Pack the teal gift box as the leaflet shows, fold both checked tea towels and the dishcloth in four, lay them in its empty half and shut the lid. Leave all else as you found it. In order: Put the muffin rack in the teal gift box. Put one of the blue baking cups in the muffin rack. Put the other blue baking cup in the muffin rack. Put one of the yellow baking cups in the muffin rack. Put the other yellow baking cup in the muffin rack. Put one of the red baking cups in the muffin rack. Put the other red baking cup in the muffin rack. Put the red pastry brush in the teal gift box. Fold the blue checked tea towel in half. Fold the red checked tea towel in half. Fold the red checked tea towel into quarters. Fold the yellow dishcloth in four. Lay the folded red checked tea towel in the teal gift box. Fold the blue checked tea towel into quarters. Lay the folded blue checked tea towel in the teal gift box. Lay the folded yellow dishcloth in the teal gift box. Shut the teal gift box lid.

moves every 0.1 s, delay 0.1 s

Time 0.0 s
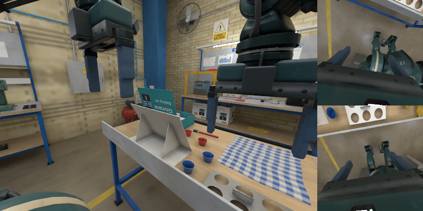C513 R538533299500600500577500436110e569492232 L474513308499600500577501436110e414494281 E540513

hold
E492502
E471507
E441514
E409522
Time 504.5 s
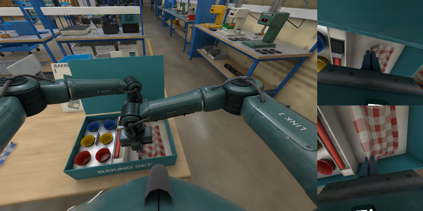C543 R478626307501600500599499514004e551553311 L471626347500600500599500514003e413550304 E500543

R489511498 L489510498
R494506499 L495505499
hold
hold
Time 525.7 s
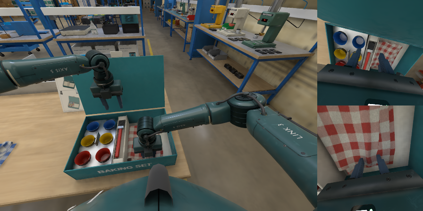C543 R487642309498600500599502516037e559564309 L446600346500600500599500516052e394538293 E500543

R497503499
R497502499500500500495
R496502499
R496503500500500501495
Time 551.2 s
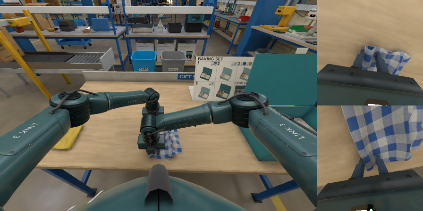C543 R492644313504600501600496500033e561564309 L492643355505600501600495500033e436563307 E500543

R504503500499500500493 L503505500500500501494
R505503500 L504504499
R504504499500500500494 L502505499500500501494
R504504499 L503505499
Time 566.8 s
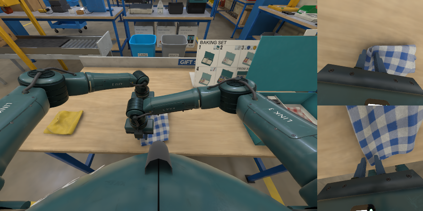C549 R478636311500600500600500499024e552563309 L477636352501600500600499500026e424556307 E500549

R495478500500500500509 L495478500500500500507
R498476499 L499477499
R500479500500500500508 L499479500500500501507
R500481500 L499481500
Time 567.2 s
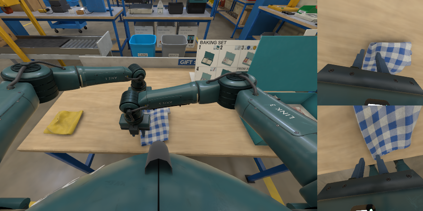C549 R476627311500600501600500499037e550559310 L475628352501600501600499500037e419551307 E500549

R500482500500500500503 L501482500500500500504
R500487500 L500486500
R500491500 L500491500
hold
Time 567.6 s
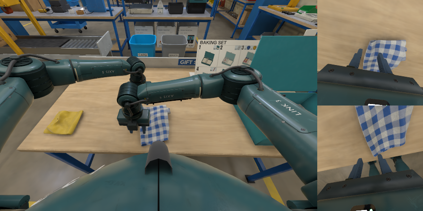C549 R476621311500600501600500499044e550555311 L475621352500600501600500500044e418547307 E500549

L500499500
hold
R500500500
R501500500
R503500500500504500500 L499500500500496500500
R506500501500508500500 L499500501500491500500
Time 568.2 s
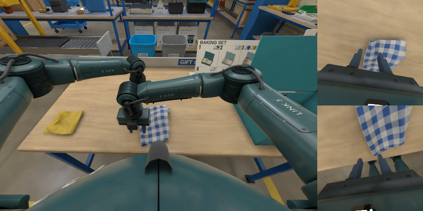C549 R476620311500600500600500499044e551554311 L475620352500600501600500500044e418547306 E500549

R509499501500513500500 L499499502500486500500
R512499501499516500500 L499499502499483500500
R513499501499517500500 L498499502499482500500
R513499502500517500503 L498499502500482500500
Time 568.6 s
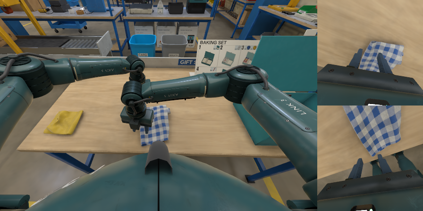C549 R481620311500600500598500478044e556554311 L474620353500600500597500523044e418547307 E500549

R512499502500518500500 L498499502500482500500
R512499502500518500500 L498499502500482500503
R512499502500517500500 L498499502500482500500
R511499503500517500500 L499499502500482500500
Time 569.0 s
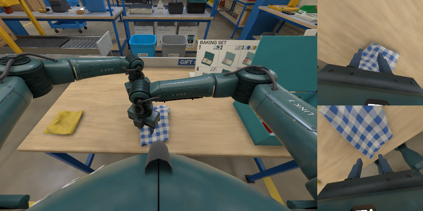C549 R485619312500600500590500456047e560555311 L474619354500600500589500545047e418547306 E500549

R511499503500517500500 L499499502500482500500
R512499503500517500500 L499499502500482500500
R512499503500518500500 L498499502500482500500
R511499503500518500503 L498499502500482500500
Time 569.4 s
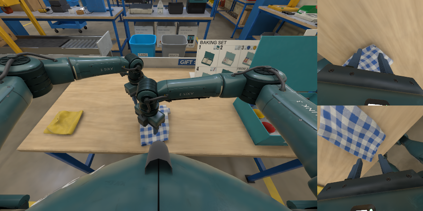C549 R490619313500600500575500434047e565555310 L473619355500600501573500568047e418547306 E500549

R511500503500517500500 L499499502499482500500
R511500503500517500500 L499499502499482500500
R512499504500517500500 L499500502500482500500
R511499504500517500500 L498500502500482500500
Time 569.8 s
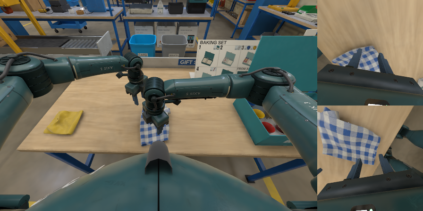C549 R496619315500600500552500414050e571555309 L472618356500600500549500587047e418547306 E500549

R511499504499517500500 L498500502500482500500
R510499504499517500500 L499499502500482500503
R510499504500518500500 L499499502500482500500
R510500504500518500503 L499499502500482500500
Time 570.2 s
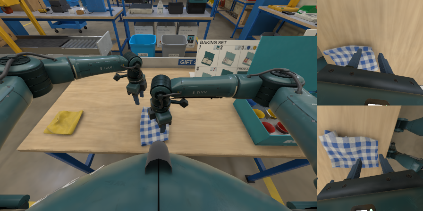C549 R501618317500600500528500404050e576556308 L472618357500600501523499597050e418547306 E500549

R510500504500517500500 L499499502500482500500
R510499504500517500500 L499499502500482500500
R510499504500517500500 L499499502500482500500
R510499505500517500500 L499500502499482500500
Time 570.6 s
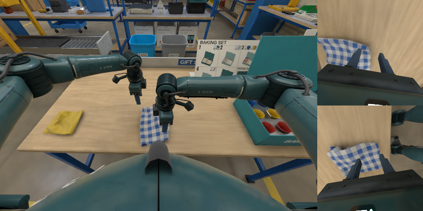C549 R504618318500600500505500400053e579556307 L471618357500600501499499600050e418547306 E500549

R510499506500517500500 L499500502499482499500e503497502
R510499506500518500500 L499500502500482500500
R509500506500518500500 L500499502500482500500
R509500507500517500500 L500499502500482500500
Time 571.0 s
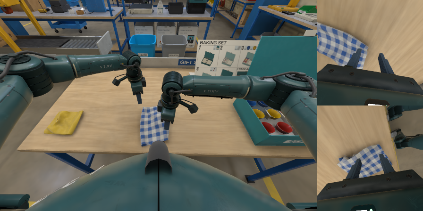C549 R509618321500600500478500402053e582557306 L471618358500600500471500596050e418546307 E500549

R509499508500517500500 L499499502500482500500
R509499508500517500503 L499499502500482500500
R509500508500517500500 L499499502500482500500
R509500509500517500500 L499499502500482500503
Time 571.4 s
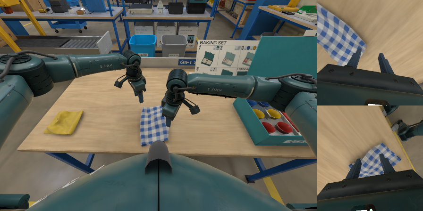C549 R513618324500600500453500412056e585557305 L471618359500600501446500584050e419546307 E500549

R509499510500518500500 L499499502500482500500
R509499510500518500500 L500499502500482500500
R508499510500517500500 L500500502499482500500
R508500511500517500500 L500500502499483500500
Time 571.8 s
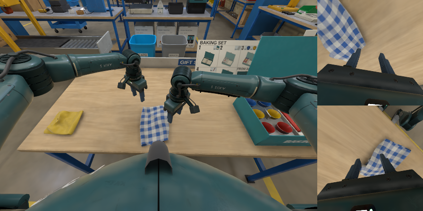C549 R517617328500600500431500427056e588557304 L470617360500600501425499566053e419546307 E500549

R508500512500517500500 L499500502500482500500
R508499512500517500503 L499499502500482500500
R508499512500518500500 L499499502500482500500
R508499512500518500500 L500499502500482500500
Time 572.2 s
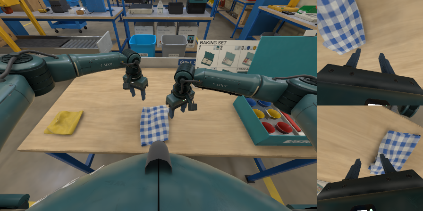C549 R520617334500600500413500451059e589558303 L470617361500600501408500540053e420546307 E500549

R508499512500517500500 L499499502500482500500
R508500512500517500500 L499500502499482500503
R507500512500517500500 L499500502499482500500
R507499513500517500500 L500500502500483500500
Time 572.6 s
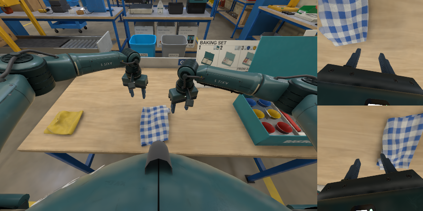C549 R524617339500600500403500476059e589558303 L470617362500600500401500513056e420546307 E500549

R505499510500513500500 L500499501500486500500
R503500506500509500500 L500499501500491500500
R502500503 L500500501500495500500
hold
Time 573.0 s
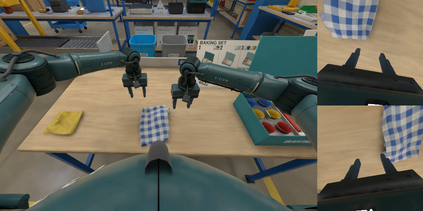C549 R526617343500600500400500492059e589558303 L470617362500600500400500496056e420546307 E500549

hold
hold
R500500502500504500500 L500500499500497500500
R499501504500508501500 L499501499499492499500
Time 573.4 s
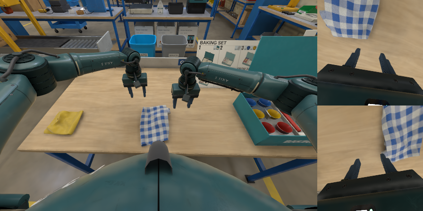C549 R526617343500600500400500494059e589558303 L470617362500600500400500493056e421546307 E500549

R498501506499512501500 L499501499499488499500
R498501507499514501500 L499501499499485500500
R497502507499515500500 L499501499499483500500
R497502507499516500503 L499502499499483499500
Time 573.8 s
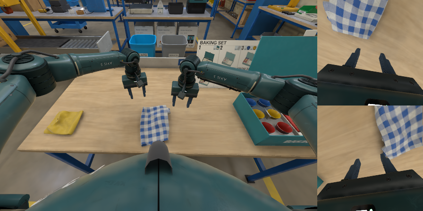C549 R525617346499600499401499513059e588559303 L469617362501600499403501474056e420546307 E500549

R497502507499516501500 L500502498499483499500
R496502506499516501500 L500502498499483499497
R496502506499516501500 L500502498499483499500
R496502507500515501500 L500503499498483499500
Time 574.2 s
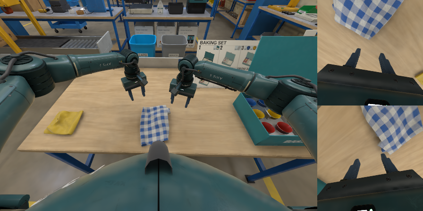C549 R523618349497600497408499539062e584560305 L469618361503600499415502447053e419547307 E500549

R496502507500515500500 L500503499498484500500
R495503507499516500500 L501502498499484500500
R495503506499516501500 L501502498499483499500
R495503506499515501500 L500503498499483499500
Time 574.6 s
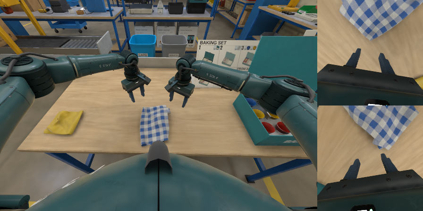C549 R521619352496600497420499560062e581561305 L469619360504600498431501427053e418547307 E500549

R495502506499515500500 L500503498498483500500
R495502506498516500500 L500503498498484500500
R495502506498516501500 L501502499498484500500
R494503505499515501500 L502502499498483500500
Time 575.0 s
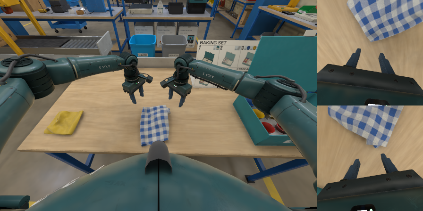C549 R519620354495600496434500575062e578561306 L469620360505600497449500414053e418548306 E500549

R494503505499515500500 L503502498498483499500
R493503505498516500500 L503502498498483499500
R492503505498516501500 L503502498498483500500e502498501
R491504505499515501500 L505503498498484500500
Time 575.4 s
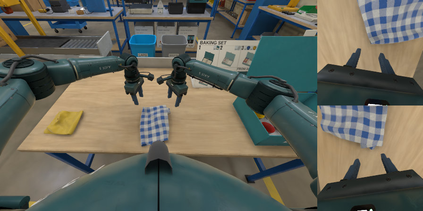C549 R516622357493600495457502590062e574563307 L471622359507600496477497403053e419548307 E500549

R490504506499515500500 L506504498498484500500
R488505506498515500500 L506506497498483500500
R485508506498514500500 L507507497498483500500
R484510506499513500500 L508509497499485500500
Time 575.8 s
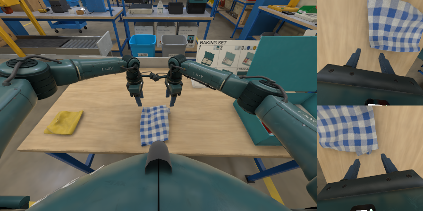C549 R512624359492600494476504597062e569563308 L473623358508600495499495400053e420549307 E500549

R483512504500509500500 L510513498499489500500
R484513503500504500500 L511516497499493500500
R491509502 L508511498
hold
